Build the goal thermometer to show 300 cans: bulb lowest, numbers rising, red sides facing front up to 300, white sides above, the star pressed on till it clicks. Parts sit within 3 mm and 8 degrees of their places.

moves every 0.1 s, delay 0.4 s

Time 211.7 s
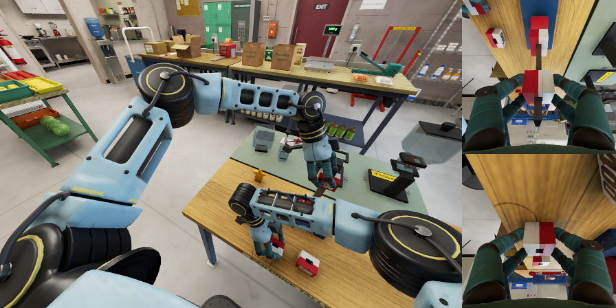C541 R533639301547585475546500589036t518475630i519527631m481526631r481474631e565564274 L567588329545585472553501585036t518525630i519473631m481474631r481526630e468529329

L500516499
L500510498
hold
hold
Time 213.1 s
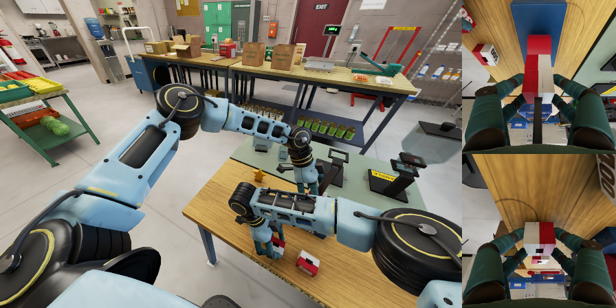C541 R533636301548585477543500590036t518475630i519527631m481526631r481474631e566562274 L567608329545585472552500585037t518526630i519472631m481473631r481527631e471537332

R503475500500477500500 L468490518501510502500r500510500
R506476502500477500500 L473492515502516503500
R507477502500477500500 L479495511503520504500
R508476502500477499500 L483498506504523504500
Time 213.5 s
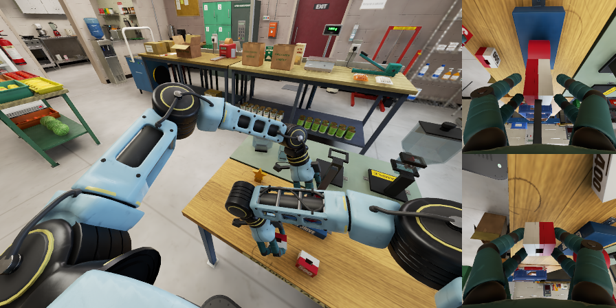C541 R533628301552585490520500598036t518475630i519527631m481526631r481474631e568555274 L563608331545585472553501585058t518537631i519463631m481463631r481537631e467537332

R507476502500477499500 L484499503504524504500
R508476503500477499500 L484501500504524504500
R508477503500477500500e518479488 L483503499505523503500
R508477503500477500500 L484504497505523503500
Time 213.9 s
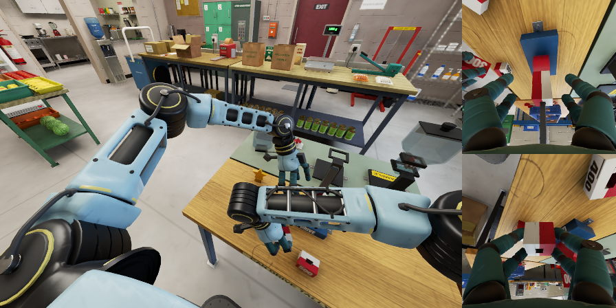C541 R535619302552585505492499600036t518475630i519527631m481526631r481474631e573548272 L554605337538586467566500576077t518547631i519454631m481454631r481546631e462538334

R508477503500477500500 L484504496505523503500
R508476503500477500500 L484505495505523503500
R509476503500476499500 L484505495506523502500e504498499
R509477503500476499500 L485506494506523501500e504497499
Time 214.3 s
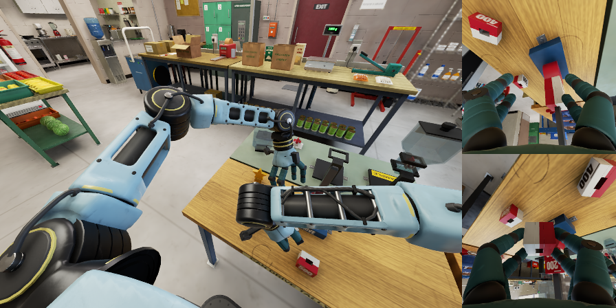C541 R537611304549585520464499593036t518475630i519527631m481526631r481474631e579541269 L547605338524590462584500554077t518547631i519454631m481453631r481546631e464539334

R508477504500477500500 L485506493506524501500e502495498
R508477504500477500500 L485507492505523501500
R509477504500477500500 L485507492505523501500
R509477504500477499500 L485507493506523500500
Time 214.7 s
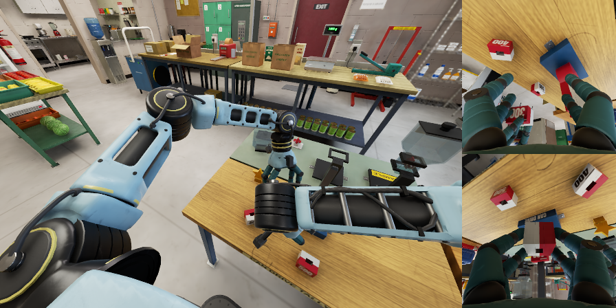C541 R540603306542585533439499579036t518475630i519527631m481526631r481474631e586535263 L541607337511592463596500528077t518547631i519454631m481453631r481546631e464539334

R510477504500477500500 L485507492506523499500
R509477504500477500500 L485507492506523499500
R509477504500477500500 L485508492505523499500
R510477504500477500500e519499473 L486509492505523499500
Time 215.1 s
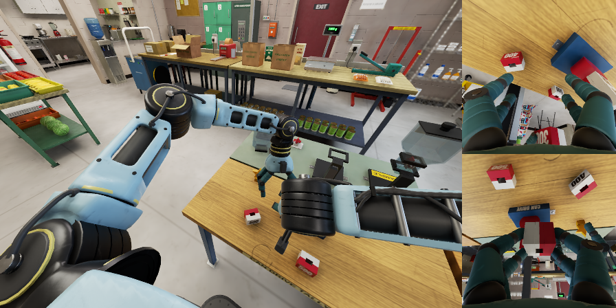C541 R543595308531585543419499559036t518475630i519527631m481526631r481474631e594531255 L536610335500595468600500500077t518547631i519454631m481453631r481546631e464538333

R510477505501477500500 L486510492505523498500
R510478506501476500500 L486510492505523498500
R510478506501476499500 L486510493505523497500
R511478506500477499500 L487511493504523497500
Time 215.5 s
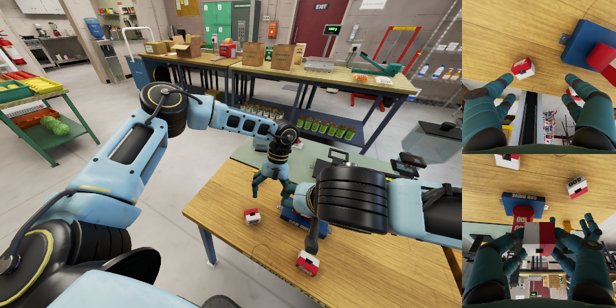C541 R546587310517585550406499534036t518475630i519527631m481526631r481474631e602531246 L531613333493597476596500472077t518547631i519454631m481453631r481546631e462537334

R512478507500477500500 L488511493504523497500
R512479507500477500500 L488512493504523497500
R513480508500476500500 L489513494504523496500
R513480508501476500500 L490515495503523496500e493502501
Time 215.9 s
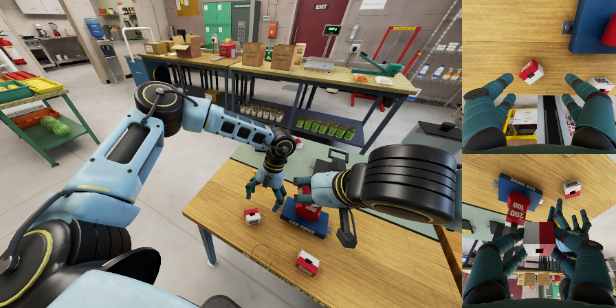C541 R549579312502585553400499505036t518475630i519527631m481526631r481474631e609532237 L526617331490598485584500446077t518547631i519454631m481453631r481546631e459537334

R514481509501476500500 L491516495503523495500
R515482509501477500500 L492516496503523495500
R515483510500477499500 L493516496503523495500
R516485511500477499500e498504508 L495515497502521496500
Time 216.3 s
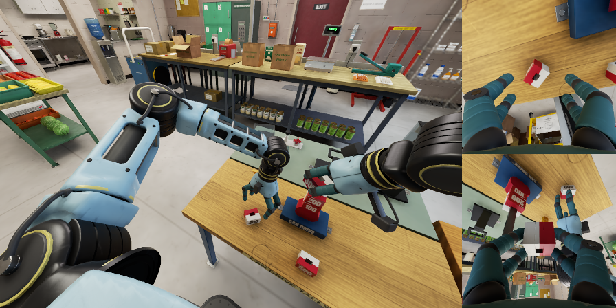C541 R553572315488585551403499477036t518475630i519527631m481526631r481474631e612534231 L522621329491599492566500425077t518547631i519454631m481453631r481546631e456538335

R516486512501476500500e497504510 L496514498501519496500
R518489512501476500500e496505513 L497511499501515497500
R519491512501477500500e495506515 L498508499501511497500
R518495512501479500500e494505516 L499504498501507498500
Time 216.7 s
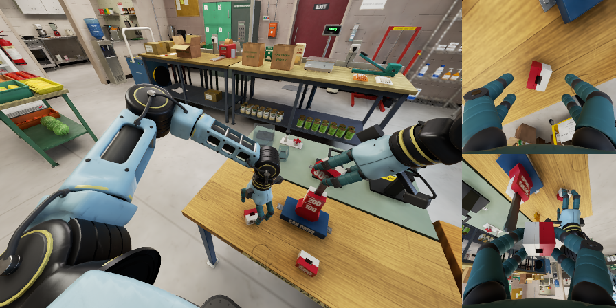C541 R558566318473585546413499451036t518475630i519527631m481526631r481474631e613537231 L519627328495600498542500409077t518547631i519454631m481453631r481546631e453539335

R516497511501481500500
R512499509501485499500 L500500499
R509500506500488499500
hold
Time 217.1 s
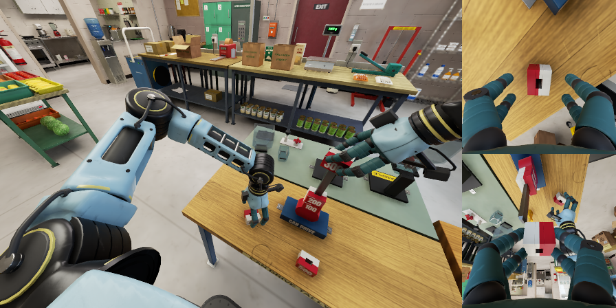C541 R564561322461585537431499428036t518475630i519527631m481526631r481474631e612539234 L518631327499600500524500403077t518547631i519454631m481453631r481546631e451541336

R502500501500497500500
hold
R499499499
hold
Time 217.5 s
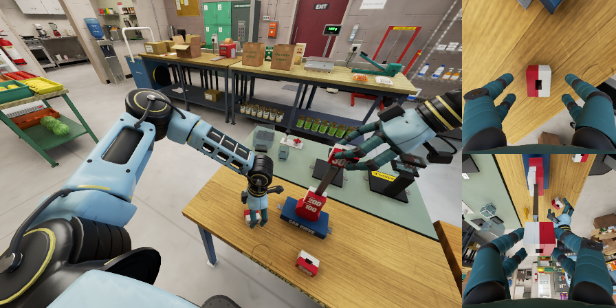C541 R569561326455584528447500415036t518475630i519527631m481526631r481474631e610540240 L518632327500600500520500402077t518547631i519454631m481453631r481546631e451541336

hold
hold
L499500499
L499500500
hold
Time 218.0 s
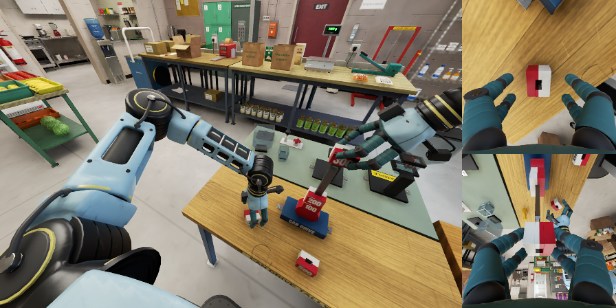C541 R569561326454584527449500414036t518475630i519527631m481526631r481474631e609540240 L518632327500600500521500402077t518547631i519454631m481453631r481546631e451541336

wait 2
R500506499 L499507499t500495500i500506500m500506500r500494500
R500512499501500500500 L499514499t500488500i500512500m500512500r500488500
R500515499 L499518499i500512500m500512500r500488500
R500514499 L500515499t500489500i500512500m500512500r500488500
R499511499 L499509499t500488500i500512500m500512500r500488500
R499510499 L499505499t500491500i500508500m500508500r500492500
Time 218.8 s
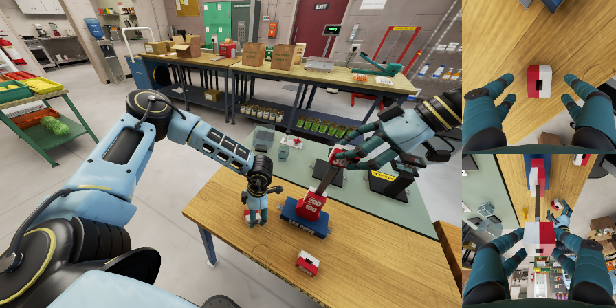C541 R570562326454584527449500414036t518475630i519527631m481526631r481474631e609541240 L518633327500600500521500402072t518544631i519456631m481456631r481544631e451541336

R499511499 Lt500495499i500508499m500508499r500492499
R499514499 Lt500489497i500517496m500517496r500483496
R500522499 Lt500483495i500527491m500526491r500474491
R500533498e503510497 Lt500483495m500526491r500474491
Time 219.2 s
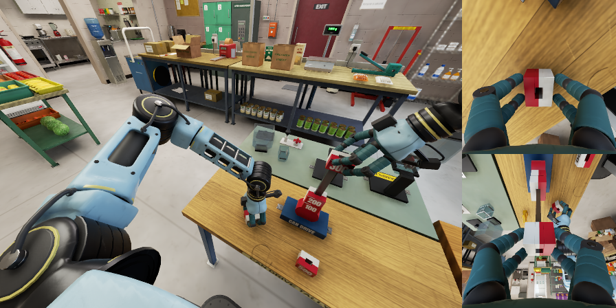C541 R569567326454584528449500414036t518475630i519527631m481526631r481474631e610543239 L518638327500600500521500402042t518529631i519471631m481470631r481529631e453544336

R500541498 Li500526491
R500546497
R500548497
R501545497
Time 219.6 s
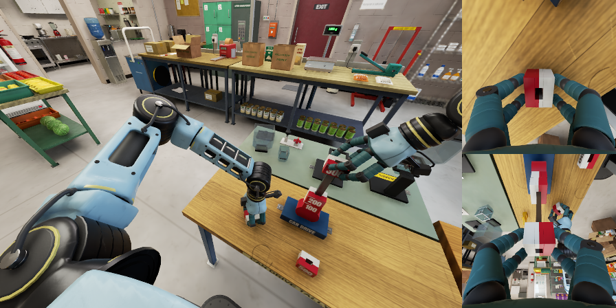C541 R570573327454584528449501414036t518474630i519526631m481526631r481474631e611546239 L518639327500600500521500402036t518526631i519474631m481474631r481526631e453544336

R501537497
R501528497
R501518497
R500512497
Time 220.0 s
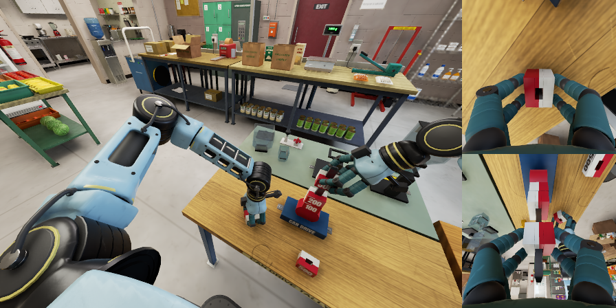C541 R569586327454584528449500414036t518474630i519526631m481526631r481474631e613551237 L518638327500600500521500402036t518526631i519474631m481474631r481526631e453544336

hold
hold
hold
hold
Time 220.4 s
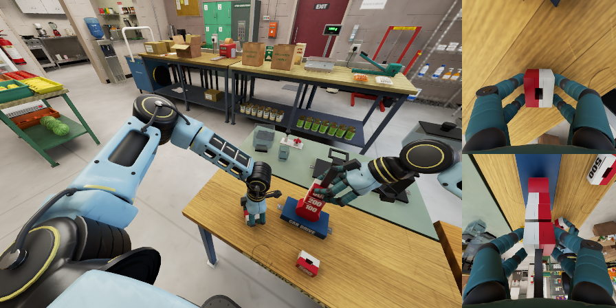C541 R569597327454584528449500414036t518474630i519526631m481526631r481474631e613556237 L518638327500600500521500402036t518526631i519474631m481474631r481526631e453544336

R501501497t500508498i500488497m500488497r500512497 L500486499500501500500
R502501497t500501500i500501500m500501500r500501500 L501472499500503500500
R502500497t500498500i500502500m500502500r500498500 L503454499500507500500e492478496
R504499495t500496500i500504500m500504500r500496500 L507445498500511500500
R512497491t500490500i500510500m500510500r500490500 L514440499500514500500
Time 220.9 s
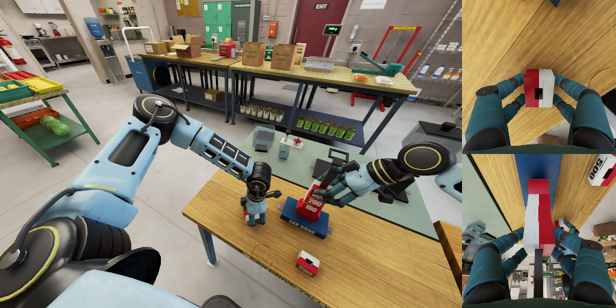C541 R569598327454584528449500414036t518474630i519526631m481526631r481474631e613557237 L518638327500600500521500402036t518526631i519474631m481474631r481526631e453544336

R521494485t500480500i500518500m500518500r500479499e507495486 L521440499500515500500
R533491478498500498500t500484500r500483500 L526440499500515501500
R538491471497500495500t500491500i500510500r500490500 L528441499500515501500e520480492
R524501463495501491500 L530442499500514500500e523480492
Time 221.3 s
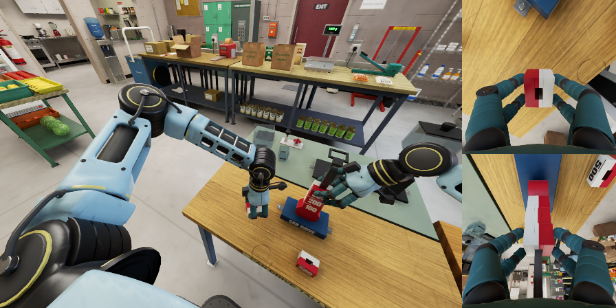C541 R570599326454584528449500414043t518470631i519530631m481530631r481470631e613557236 L520623327501600501512500401036t518526631i519474631m481474631r481526631e450538335

R501514457493501488500 L530443499500514500500e524481491
R478525456491502486500 L530443499500514500500e526484490
R466530459490502486500 L531444500500515500500e529486488
R460532464490502486500 L533446500500515500500e533487486
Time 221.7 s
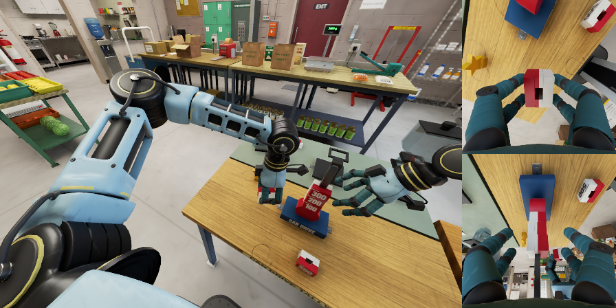C541 R581595318457586526449500414076t518453631i519545631m481545631r481453631e616554229 L528602327500600501493501400036t518526631i519474631m481474631r481526631e453531333

R459535466491501486500 L537448500500515499500e538488483
R460538468491501486500 L541452500500514499500
R463540471491501486500 L544456500501514499500
R469541476491501488500 L545466500501513500500
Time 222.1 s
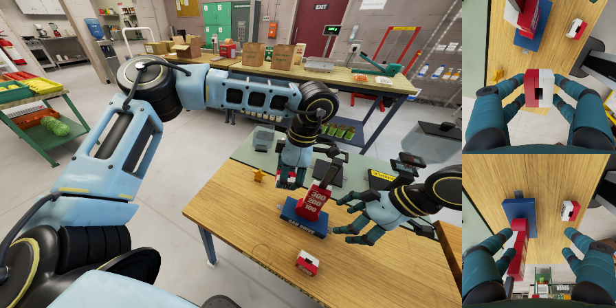C541 R575605304472594518446500416077t518453631i519546631m481546631r481453631e618553222 L539582328500600500476500403036t518526631i519474631m481474631r481526631e461525329

R476540482492501489500 L544476500501512500500
R485535489494501491500 L538488500501509499500
R491528494496501493500 L530496500501507499500
R495516497 L517500500
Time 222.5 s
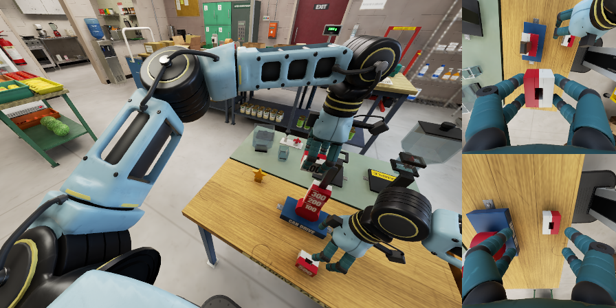C541 R562618293489599508445501416077t518453631i519546631m481546631r481453631e616554228 L554565328500600500460500409036t518526631i519474631m481474631r481526631e476521323

R497507498 L507501500
hold
hold
hold
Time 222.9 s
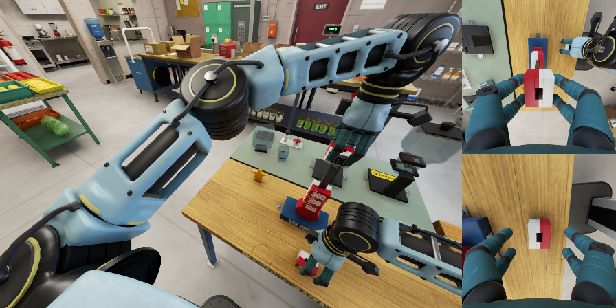C541 R557630289499600501444500417077t518453631i519546631m481546631r481453631e612558237 L567561328500600500450500414036t518526631i519474631m481474631r481526631e493524312

hold
hold
hold
R498499501 L497499499
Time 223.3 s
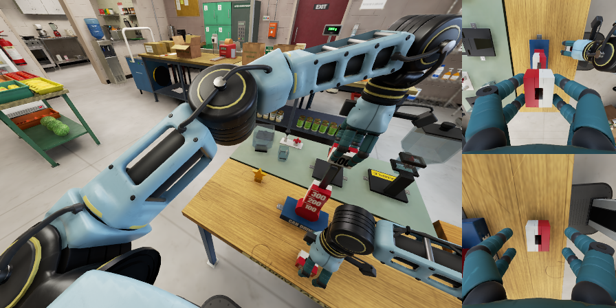C541 R557631289500600501444501417077t518453631i519546631m481546631r481453631e612559238 L568561328500600500449500414036t518526631i519474631m481474631r481526631e496525310

hold
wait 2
R499500499
hold
R499504499t500512500i500488500m500487500r500512500 L498503500
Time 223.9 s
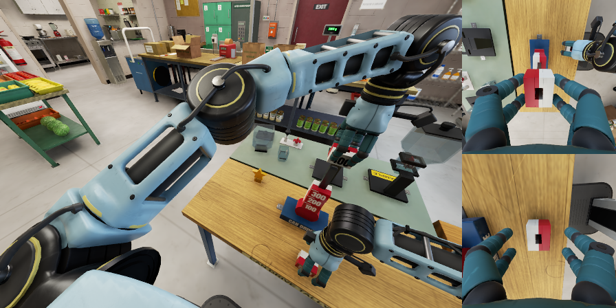C541 R557631289500600501444501417077t518453631i519546631m481546631r481453631e612559238 L568561328500600501449501414036t518526631i519474631m481474631r481526631e495525310

R499511500 L499510500
R499516500499500500500t500512500i500488500m500488500r500511500 L499514500
R499516500t500512500i500488500m500488500r500512500 L499514499
R499512499t500512500i500488500m500488500r500512500 L498511499
R499507499t500502500i500497500m500497500r500503500 L498510499
Rt500506499i500489498m500489498r500511498 L498510499
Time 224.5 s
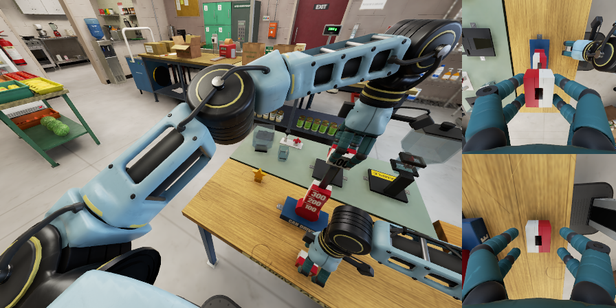C541 R557634289500600501444500417058t518463631i519537631m481536631r481462631e612560239 L568563328500600501449501414036t518526631i519474631m481474631r481526631e495525311

Rt500513496i500481494m500481494r500519494 L498512499499500499500
Rt500518494i500475491m500475491r500526491 L498518500
L498526500
Rr500524492 L499533499500500500500
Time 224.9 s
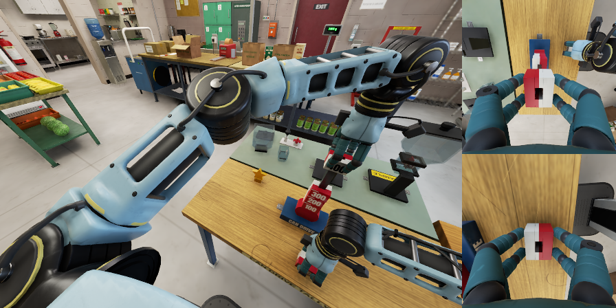C541 R557637289500600500444500417040t518472631i519528631m481528631r481471631e611562239 L568568328500600501449501414036t518526631i519474631m481474631r481526631e494526313

L499538499
L498537499
L498531500
L498521500
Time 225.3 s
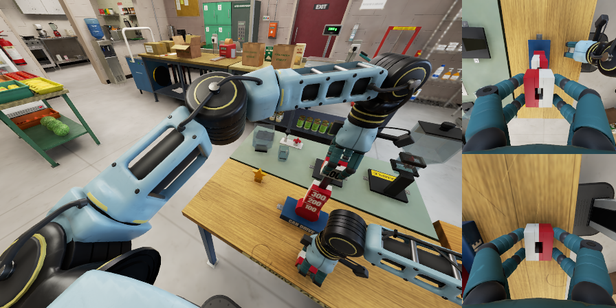C541 R557638289500600500444500417036t518474630i519526631m481526631r481473631e611562239 L568575328501600500449500414036t518526631i519474631m481474631r481526631e493528315

L499512500
L499506499
hold
hold
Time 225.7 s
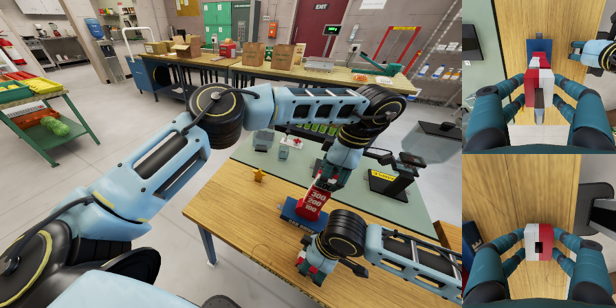C541 R557638289499600500444500417036t518474630i519526631m481526631r481473631e611562239 L568587328500600500449500414036t518526631i519474631m481474631r481526631e492533319

Lt500488497i500520493m500519494r500480493
L499500499t500496499i500507498m500507498r500493498
Lt500501500i500499500m500499500r500501500
R499499500 L499497499t500503500i500497500m500497500r500503500
R499492499500503500500 L499486499t500505500i500495500m500495500r500505500
R499483499500506500500 L499473499500499500500t500513500i500487500m500487500r500513500
R499476499501513499500 L498462499501495501500t500511500i500489500m500489500e505484488
R499474499500518499500 L498458499501490501500t500507500r500508500e508483485
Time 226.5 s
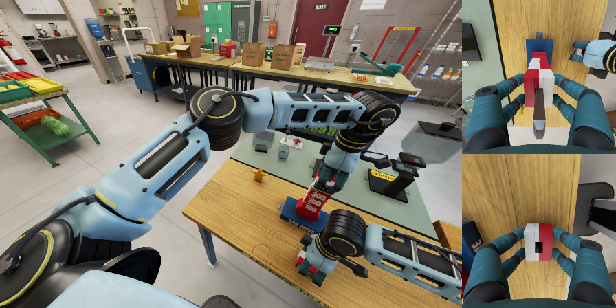C541 R557638289500600500444500417036t518474630i519526631m481526631r481473631e611562239 L568589328501600500449500414038t518527631i519473631m481473631r481527631e492534319

R499475500500522500500 L498463500501484502500i500497500m500497500r500503500e510486484
R499476500500523500500 L496470500501480503500i500499500
R499476502500524500500 L490481502501478504500
R500476503500524500500 L484488503501477504500
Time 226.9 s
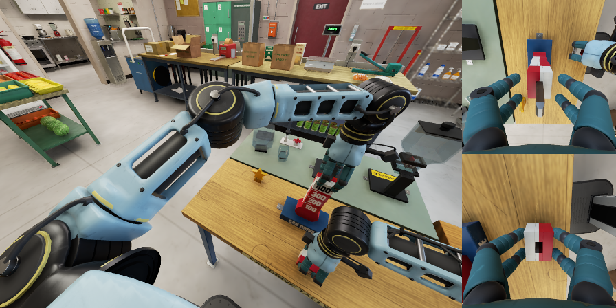C541 R557633289500600500439500421036t518474630i519526631m481526631r481473631e612560238 L568582328500600500451500413059t518538631i519463631m481463631r481537631e492531317

R500476505500523500500e501489501 L479495505501477504500
R501476506500523500500e499488502 L476500505501476504500
R501476506500523500500 L476505505500477504500
R501476506500523500500 L476507505500477505500
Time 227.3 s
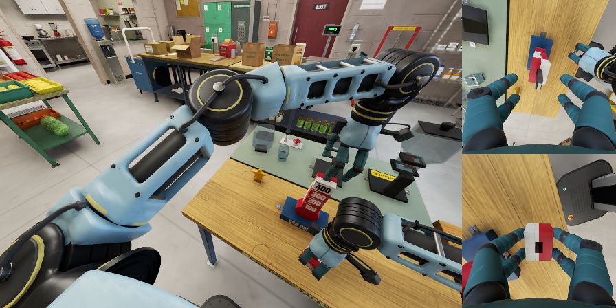C541 R557625289500600501419500441036t518474630i519526631m481526631r481473631e612557238 L567571328497600501471500404063t518540631i519460631m481460631r481540631e494527313

R501476506500523500500 L478509505499477504500
R501476507500523500500 L478509505499476504500
R501477507499524500500 L478510505499476504500
R500477507500524500500 L478510505499477504500
